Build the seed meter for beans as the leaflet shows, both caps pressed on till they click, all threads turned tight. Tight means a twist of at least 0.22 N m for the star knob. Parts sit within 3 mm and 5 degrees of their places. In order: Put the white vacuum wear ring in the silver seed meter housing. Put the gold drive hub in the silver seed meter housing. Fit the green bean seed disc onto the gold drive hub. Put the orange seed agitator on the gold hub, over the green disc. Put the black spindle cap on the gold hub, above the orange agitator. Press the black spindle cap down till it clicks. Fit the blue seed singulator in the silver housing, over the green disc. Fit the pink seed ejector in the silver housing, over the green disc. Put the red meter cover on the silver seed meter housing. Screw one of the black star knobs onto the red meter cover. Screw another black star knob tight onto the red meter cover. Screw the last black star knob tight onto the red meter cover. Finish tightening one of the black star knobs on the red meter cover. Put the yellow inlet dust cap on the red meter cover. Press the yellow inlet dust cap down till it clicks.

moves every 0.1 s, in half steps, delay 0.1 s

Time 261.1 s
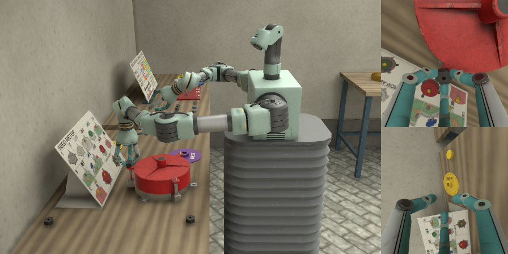C522 R448657710422558525532571437038t500473647i523514646m477513646e535627752 L430687613500600500574500433025t500520646i518488646m482489645e479630562

L505496499498658499500t500481491i477515486m523512486
L505496499498658499500t500479489i475516483m526514483
L505496499500658500500t500477488i472517481m528515481
L505494499500656500500i473517481
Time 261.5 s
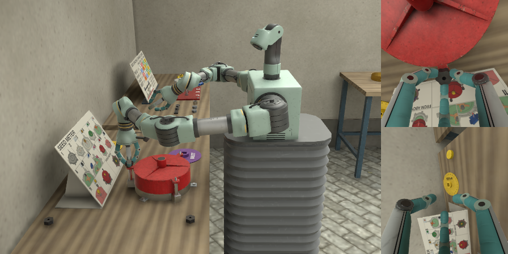C522 R448658710422558525532571437038t500473647i523514646m477513646e535627752 L430687613500600499503499400025t500520646i518489646m482490645e480634563

L505494499500656500500m528514482
L505494499500656500500t500478488i474517482
L505494499498656499500
L505494499498658499500
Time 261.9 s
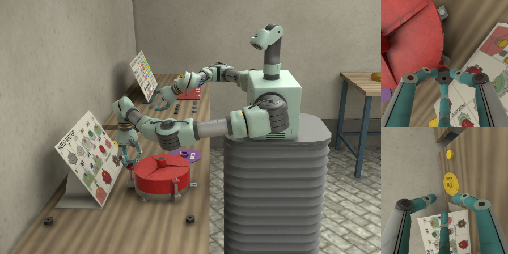C522 R448658710422558525532571437038t500473647i523514646m477513646e535627753 L430687613499600500430500428025t500520646i518489646m482490645e480637564

L506494497498658499500
L506494497500658500500
L506494497500656500500
L506494497500656500500
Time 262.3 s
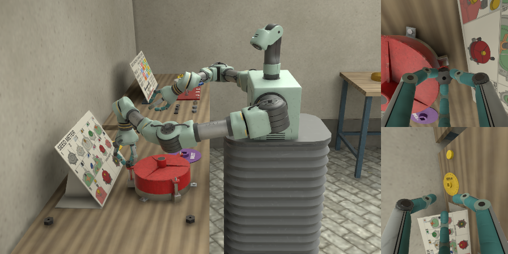C522 R448658711422558525532571437038t500473647i523514646m477513646e535627753 L430687613500600500400500501025t500520646i518489646m483490645e481641565

L506494497498656499500i473516482m527513483
L505494496498656499500
L505494496498650499500t500483491i479512487m521510488
L505494496500612500500t500494498i492504497m507504497
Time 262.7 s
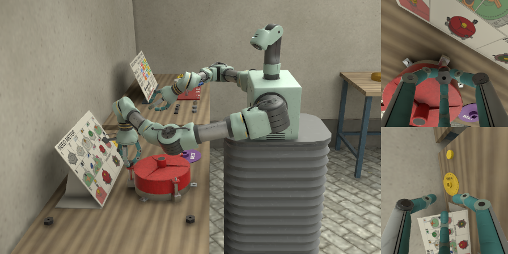C522 R448657710422558525532571437038t500473647i523514646m477513646e535627752 L430687613500600500431500573025t500520646i519489646m483489645e482643567

L505494496500570500500t500501500i501500500m499500500
Lt500502500i501499500m498499500
Lt500503500i502499500m498498500
Lt500503500i503499500m497498500
